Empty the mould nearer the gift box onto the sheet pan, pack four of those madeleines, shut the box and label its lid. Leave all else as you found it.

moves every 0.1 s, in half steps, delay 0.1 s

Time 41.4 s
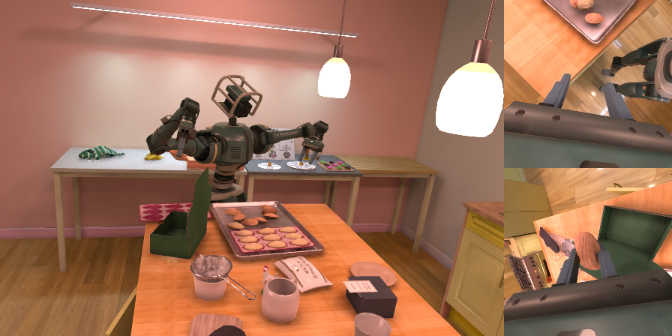C516 R436598596493581442480555581030e400604667 L581631741462584460427500569057e596604835

R494604485529516479500
R510606483531512481500
R516604481532508483500
R516602481532508483500
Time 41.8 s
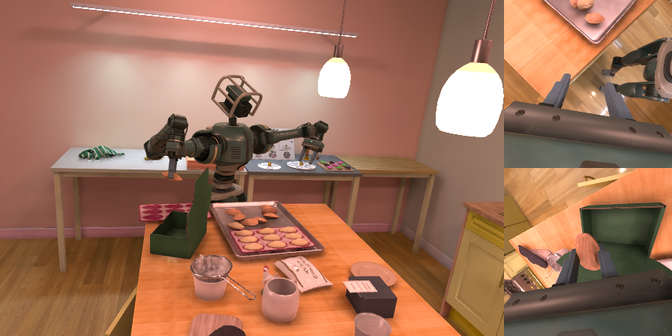C516 R433620592501592462500538592030e398610667 L581631741463584460427500569057e596604835

R516602481529508482500e520488486
R516600481529508482500e526488484
R516598481529510482500
R515594482527508483500
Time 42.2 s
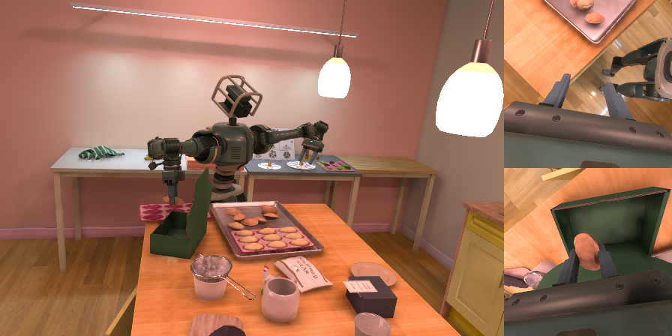C516 R436643588512598484509515599030e402608664 L581631741463584460427500569057e596604835

R509556489516504488500
hold
hold
R500498500
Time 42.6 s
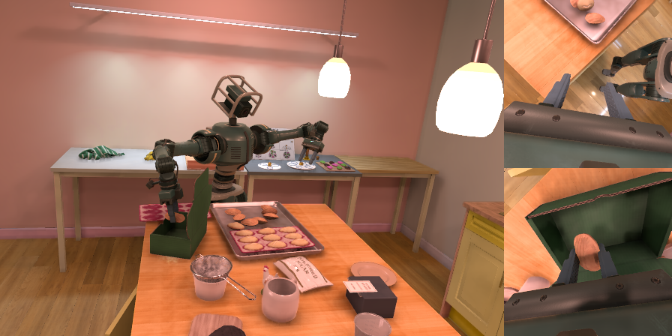C516 R439656585520598497513500599030e410608660 L581631741463584460427500569057e596604835

hold
R502506496
R517528483
R532552470
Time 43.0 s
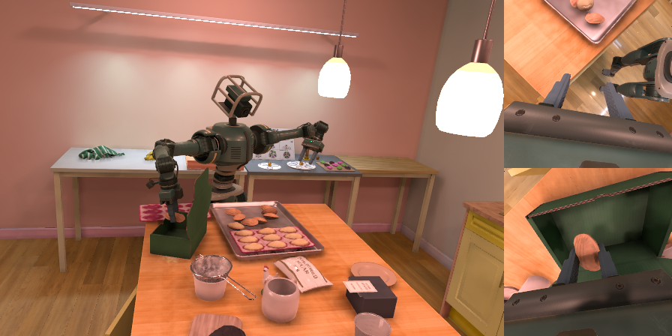C516 R439656585520598497513500599030e410608660 L581631741463584460427500569057e596604835

R535566470
R529570475
R517568486
R509564496
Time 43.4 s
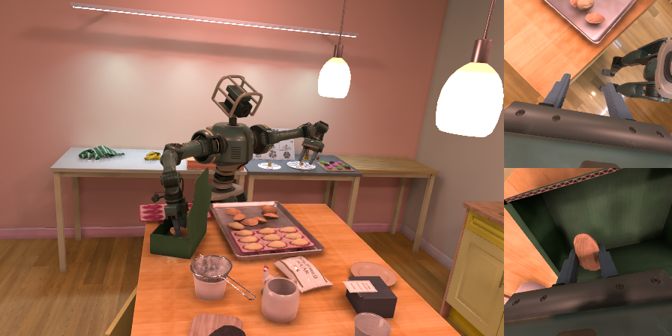C516 R446670579520598497513500599030e422612655 L581631741463584460427500569057e596604835

R502552499
R500538500500500500523
R500520500
R502506499
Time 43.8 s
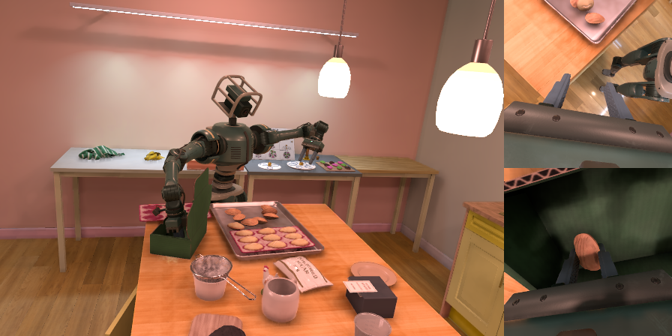C516 R447682579520598498513500599030e425617654 L581631741463584460427500569057e596604835

hold
R500500500
hold
hold
hold
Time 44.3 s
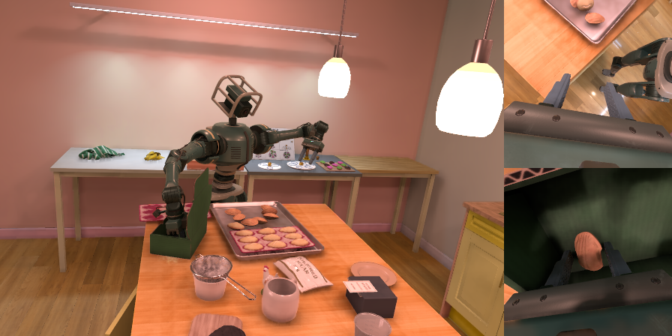C516 R447683579520598497513500599053e425617654 L581631741463584460427500569057e596604835

R496454501
R488410504500500500504
R479396512
R472400520
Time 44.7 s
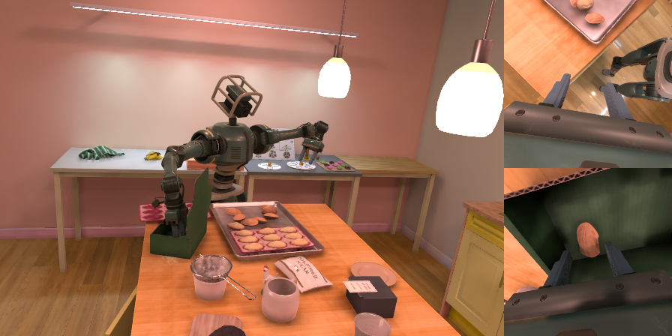C516 R445670579520598497513500599057e422613654 L581631741462584460427500569057e596604835

R470404526495496503500
R469406529489494508500
R474402528480490514500
R480400524474486518500e449492531
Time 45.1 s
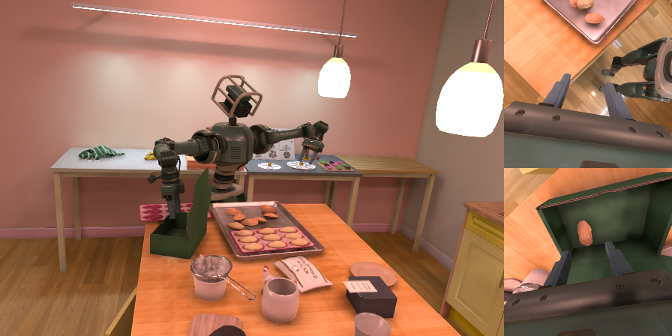C516 R438648585516598491510507599057e410607660 L581631741462584460428500569057e596604835

R484398519469486519500
R484398519468484520500
R484396519469484522500
R484394519469484522500
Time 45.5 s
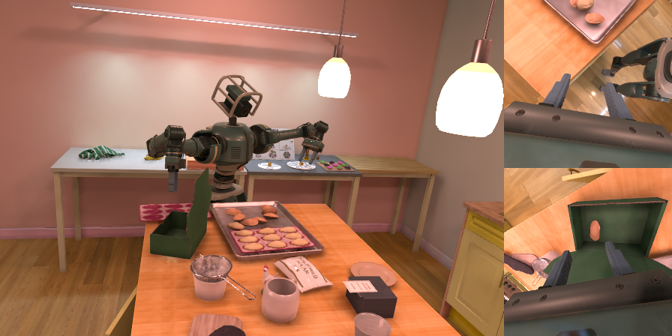C516 R434625590504595469496532595057e400607666 L581631741462584460428500569057e596604835

R488394518467482523500
R499396516467480523500
R525408512474474526500
R555426505480466531500e521456495
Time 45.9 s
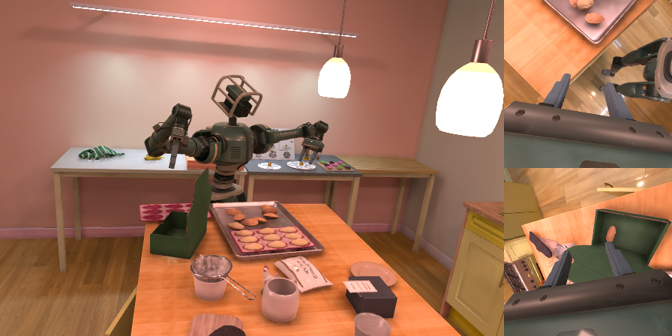C516 R433602594494584446476551582057e399606667 L581631741463584460427500569057e596604835

R583458496490460531500e531448493
R598482490499460530500
R604496485504462529500
R606500484504462529500
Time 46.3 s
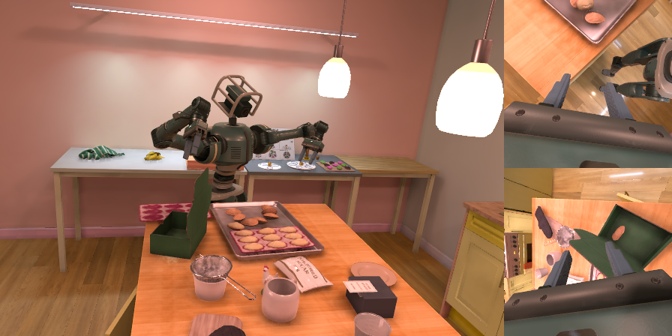C516 R451594593492579439442546567057e406595665 L581631741463584460427500569057e596604835

R606500484504462529500
R604500485504462529500
R607500485502460528500
R607500485504460527500e587466495
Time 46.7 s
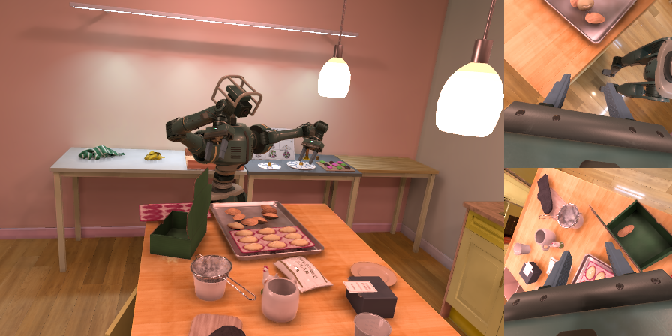C516 R475594589491579439416527547057e422585662 L581631741463584460427500569057e596604835

R606504491505460528500
R603508501505460528500
R597522520508460526500
R589536540511460522500
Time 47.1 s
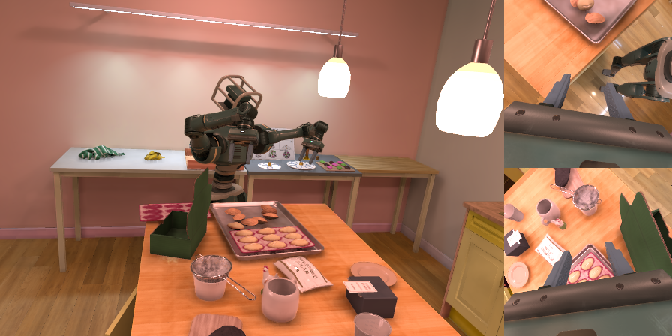C516 R498596589493580440402506520057e442580661 L581631741463584460427500569057e596604835

R572548560513464518500
R552556574514470512500
R536560582516474508500
R527564586518478505500e477510495
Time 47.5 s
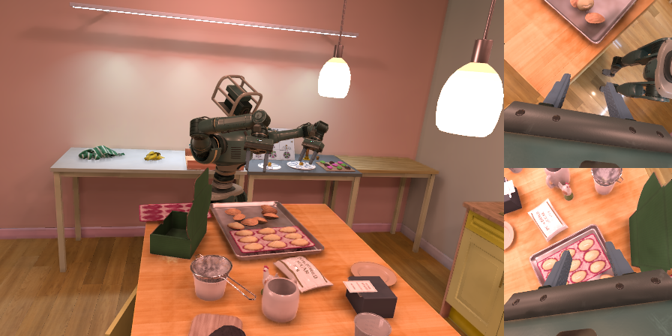C516 R513607603497584447400493494057e448581660 L581631741463584460427500569057e596604835

R523564589518480505500
R522562590518480505500
R522562590517480503500
R521562588517480503500
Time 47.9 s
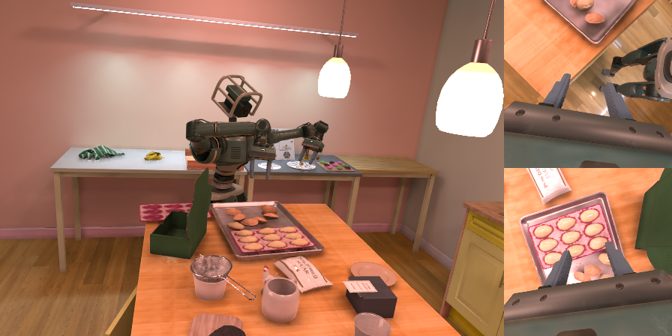C516 R518621623501591458403490477057e444584659 L581631741462584460427500569057e596604835

R522564590516480506500
R522562590516480506500
R522562590518480505500e514510495
R521562588518480505500e519510496
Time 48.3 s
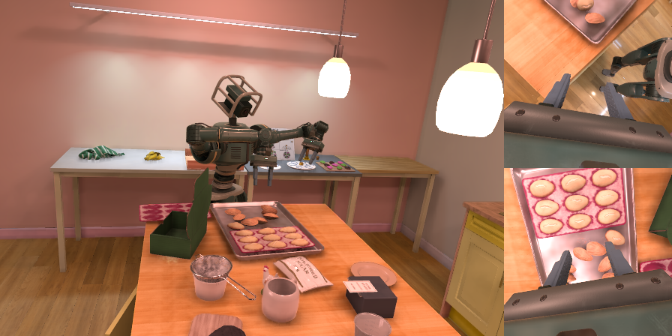C516 R523635643504595469408491461057e445587657 L581631741462584460427500569057e596604835

R521562588516480506500e524514495
R522562590516478506500e529516496
R522562590518478505500e535516497
R519562589517480503500
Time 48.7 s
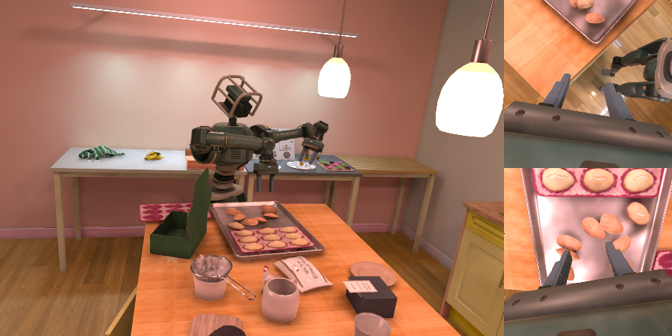C516 R527649662503598481416493446057e451590656 L581631741463584460427500569057e596604835

R519562589515480504500
R522562590516480506500
R522560590518480505500
R517556583515482504500
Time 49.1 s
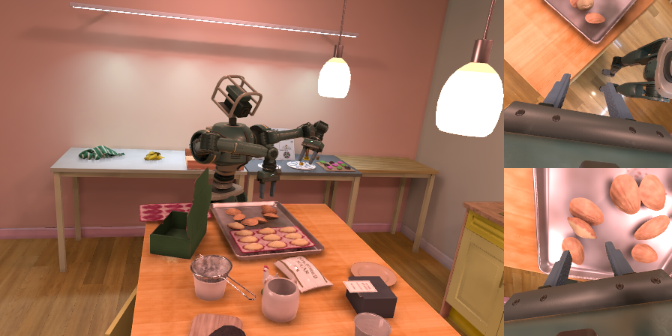C516 R532663682501600494426497433057e461595656 L581631741463584460427500569057e596604835

R510534549510488503500
R504512517
hold
hold
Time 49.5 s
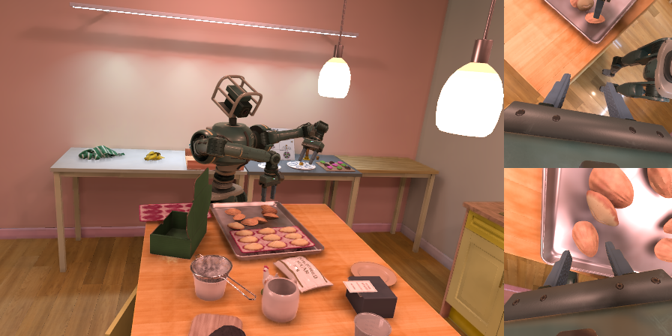C516 R533669692500600500431500427057e468599657 L581631741463584460427500569057e596604835

hold
hold
R502524499500488500500
R504550499500478500500
R504554499500484500500
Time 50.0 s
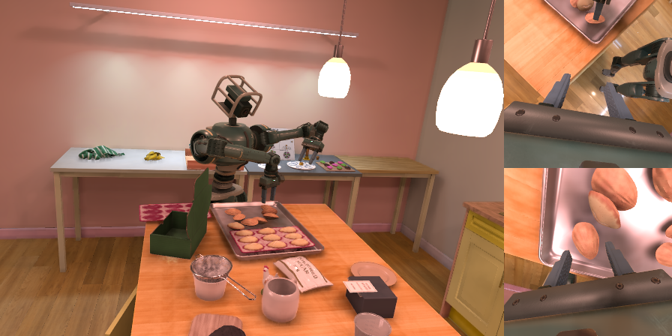C516 R534673692500600500436500424057e468600657 L581631741463584460427500569057e596604835

R502544499
R500536500
R500534500e504508499
R500520500
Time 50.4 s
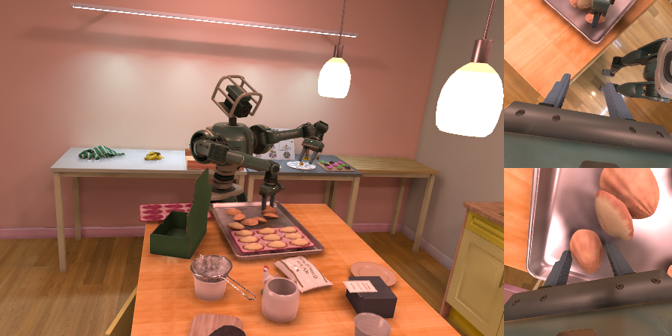C516 R534682691500600500439500421057e471605657 L581631741463584460427500569057e596604835

R500506500
hold
R500502500500498500478
hold
hold
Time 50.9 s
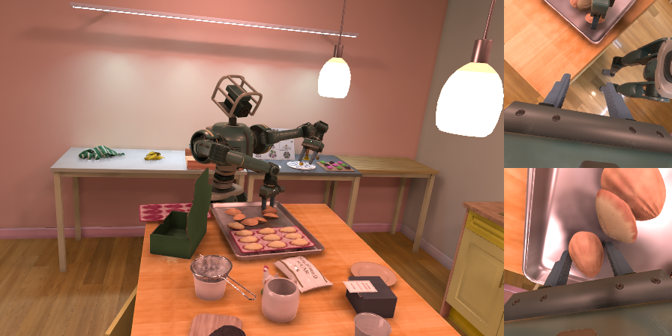C516 R534684691500600500440500420056e471606657 L581631741463584460427500569057e596604835

R497502500
hold
hold
hold
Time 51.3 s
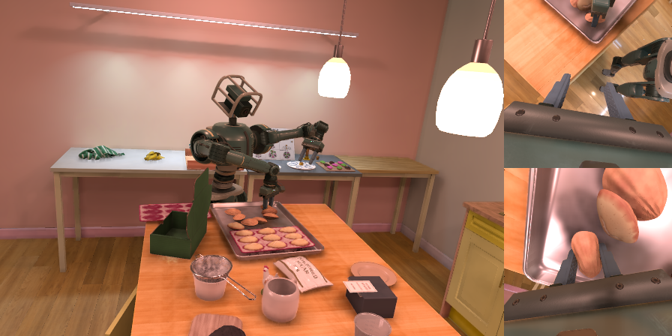C516 R534684691501600500440500420036e471606657 L581631741463584460427500569057e596604835

hold
R499502498500502500497
R499502498500502500490
hold
R500502500500500500509
hold
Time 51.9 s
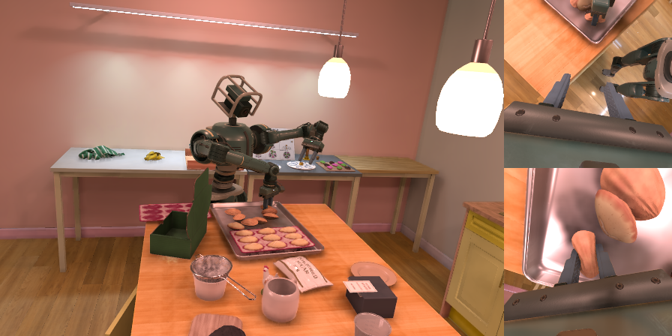C516 R534684691501600500439500421026e471606657 L581631741463584460427500569057e596604835

hold
hold
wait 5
R498502501501500502497
R498502501501500502490
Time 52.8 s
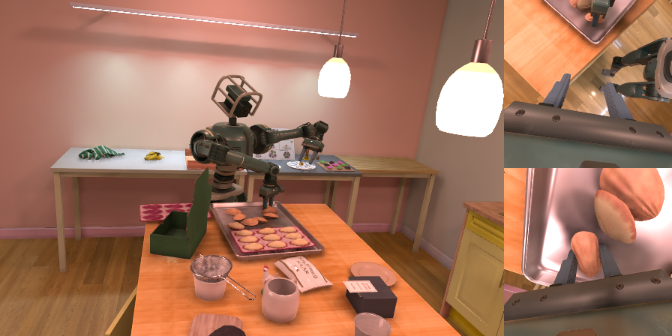C516 R534684691501600500439500421036e471606657 L581631741463584460427500569057e596604835

R500502500500500500490
R500502500500500500509
hold
hold
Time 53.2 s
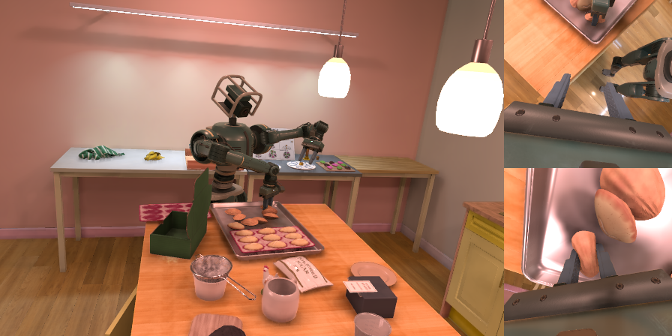C516 R534684692500600500439500421032e471606657 L581631741463584460427500569057e596604835

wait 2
R500500500
R500494500
R500478500500500500497
R500458500500500500496
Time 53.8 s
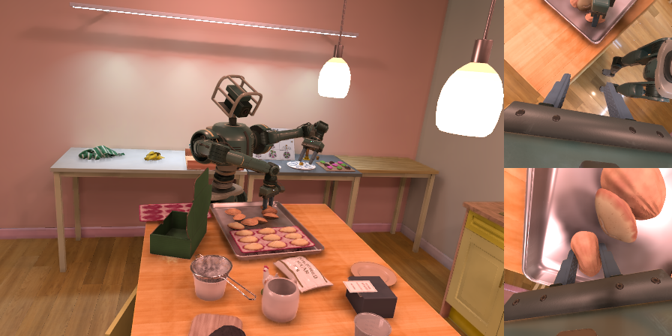C516 R534683692500600500439500421036e471605657 L581631741463584460427500569057e596604835

R500446500
R502444499500500500503
R502456499
R500480500
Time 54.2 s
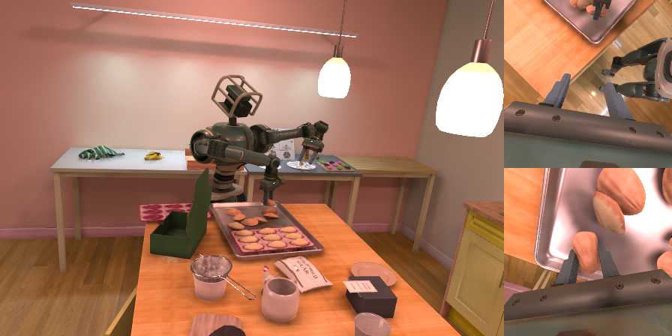C516 R534673691500600500439500421035e469601657 L581631741463584460427500569057e596604835

hold
hold
hold
hold
R512502499500514500519
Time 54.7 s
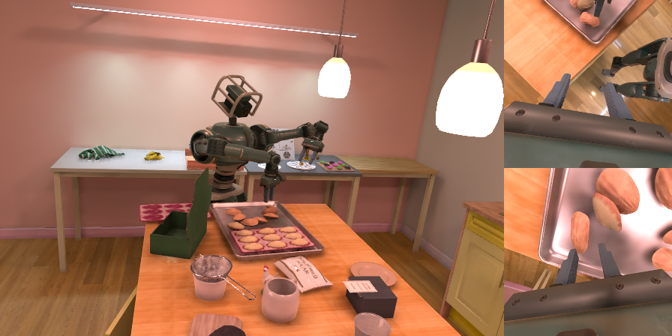C516 R534670691500600500439500421035e468600657 L581631741463584460427500569057e596604835

R522506497500528500500
R525516494500530500500
R521526495500526500500
R513538498500516500500
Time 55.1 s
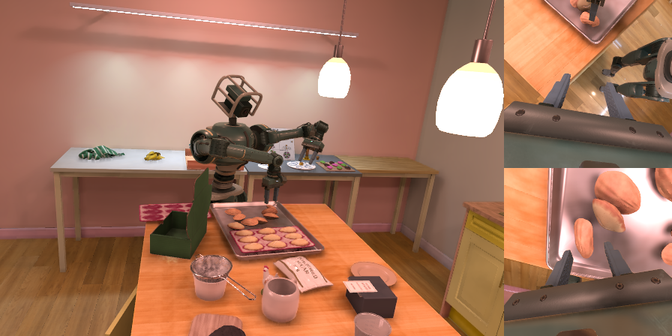C516 R538672691500600500427500431054e472600658 L581631741463584460427500569057e596604835

R504546499
R500544500
R498538501
R500524500
